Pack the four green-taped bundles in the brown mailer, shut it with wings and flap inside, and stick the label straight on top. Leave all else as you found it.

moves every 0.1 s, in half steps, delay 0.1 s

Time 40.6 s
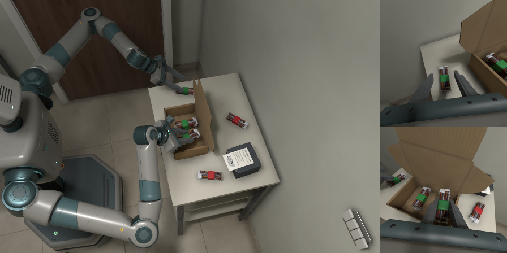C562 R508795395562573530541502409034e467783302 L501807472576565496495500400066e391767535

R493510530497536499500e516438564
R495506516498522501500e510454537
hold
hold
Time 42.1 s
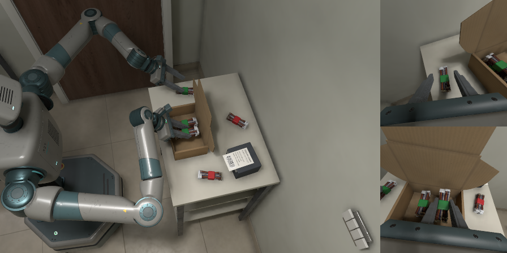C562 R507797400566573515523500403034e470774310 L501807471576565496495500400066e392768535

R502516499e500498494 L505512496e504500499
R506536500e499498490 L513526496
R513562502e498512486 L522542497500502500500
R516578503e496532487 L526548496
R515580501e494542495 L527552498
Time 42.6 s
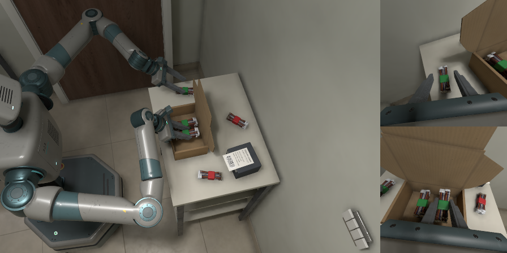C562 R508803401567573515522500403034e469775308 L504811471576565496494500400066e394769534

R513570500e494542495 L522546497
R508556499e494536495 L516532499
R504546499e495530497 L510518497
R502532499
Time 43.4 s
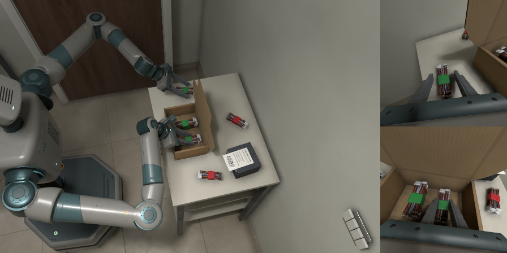C562 R511818401566573515523500403034e468782307 L508819471576565495494500400066e396772533

R499498498500500500516 L497498499500500500460
L497498499500500500460
L497498499500500500460
L499496498502500499463
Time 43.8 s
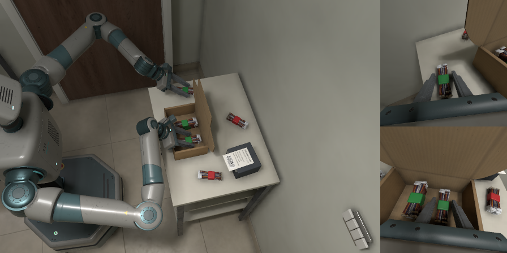C562 R511818401566573515523500403050e468782307 L508819471576565495494500400035e396772533

hold
hold
hold
hold
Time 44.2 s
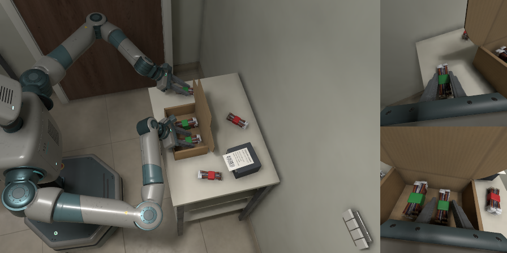C562 R511818401566573515523500403050e468782307 L508819471576565496494500400034e396772533

R491480497 L495478497
R481458493500498500497 L491454497
R477428488498490501500 L482426489
R480410483494480502500 L473406475497498499500
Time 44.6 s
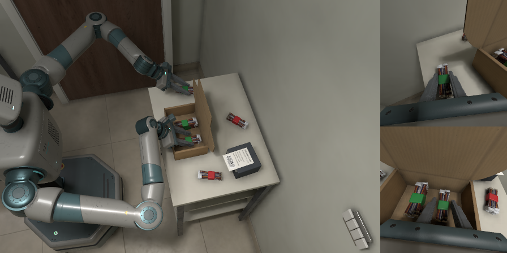C562 R509814401566573516524500403047e468780307 L507814471576564496494500400034e395770533

R493408479490468503500 L458404446497494499500
R503414478487460504496 L449412420498490501500e546462479
R513424475484454503500 L445426394498488501500e572464462
R517426474486452502500 L454434380498488501500
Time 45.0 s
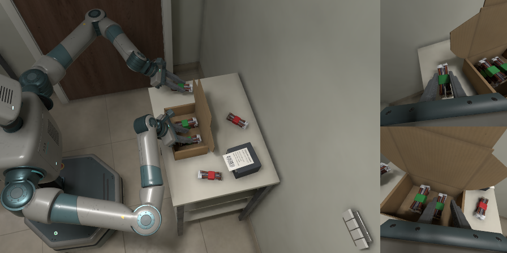C562 R509800398561576523542494409043e468770300 L500800461577564498498499400034e400765531

R518426469486452502500 L473446370496488501500
R518424465486452502497 L496458363496490501500e626470408
R519420460485452500500 L518474358496490501500e634474388
R519418454485450500500 L530488356498488501500e635482375
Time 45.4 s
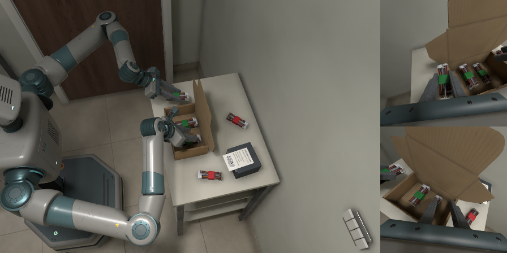C562 R512789393553579532564488424040e467762291 L498793440576565501504497400034e418760518

R517412448487450498500 L534498357500486500500e632492360
R518414444487450498500 L534506357502482499500e626494347
R518420446485452499500 L533514359504480499500e614498338
R522430451484452503500 L530516363506480498500e600498334
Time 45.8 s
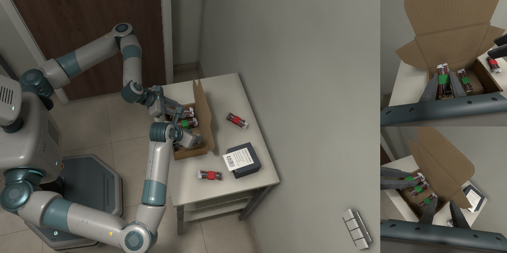C562 R515776385544581539582482445040e464754284 L504794418575565508513497401034e438758495

R523444461483452505500 L523516381506482498500e577488354
R526456469482454508500 L517512407504486499500e554474378
R526468477480454510500 L509506443504490499500e530472423
R528478483479456513500 Le513480462
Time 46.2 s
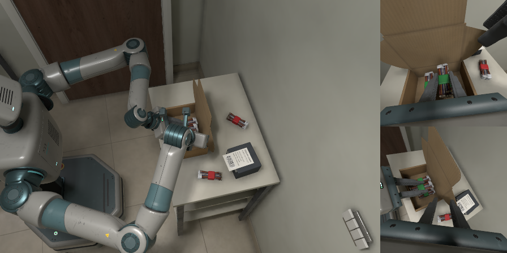C562 R519768378530587540594482470040e464748285 L507797401575564517522500402034e449755474

R527484487477456514500
R529490491476458516500
R529492493475458514500
R531496492476458516500
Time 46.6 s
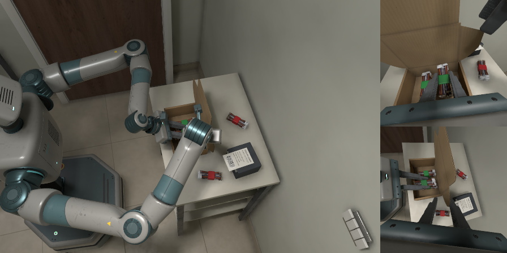C562 R525766376513593534599488495040e466743297 L507797400575564518523501403034e449753472

R531498492475460514500
R529498493477462514500
R518506505480470510500
R508516518485478507500
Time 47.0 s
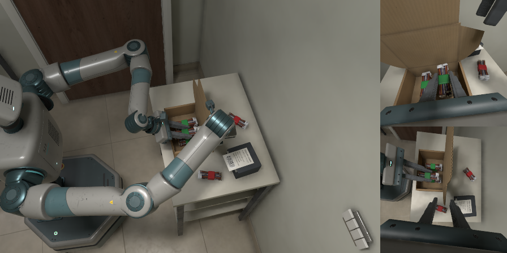C562 R530766375498597524599498517040e466736315 L507797400575564518523501403034e449753472

R500518521
R498512513496494501500 L497498499
hold
hold
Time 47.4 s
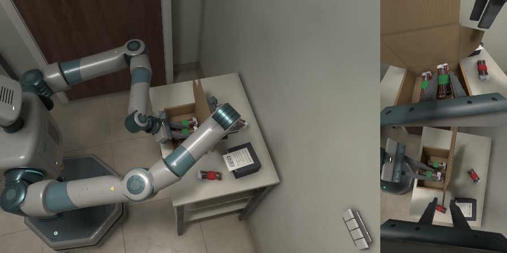C562 R530769378495598521597500522040e466735322 L507797400575564518523500403034e449753472

hold
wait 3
R494500502 L499498503
hold
hold
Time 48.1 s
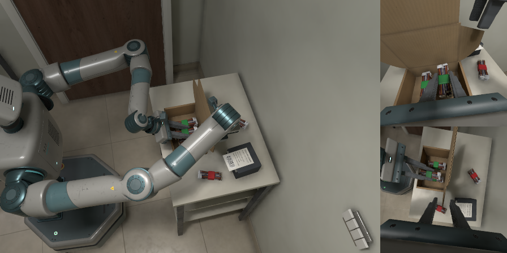C562 R530769378495598521597500522040e466735322 L507797400575564518523501403034e449753473

hold
hold
L503512501
L507526502
L514544504
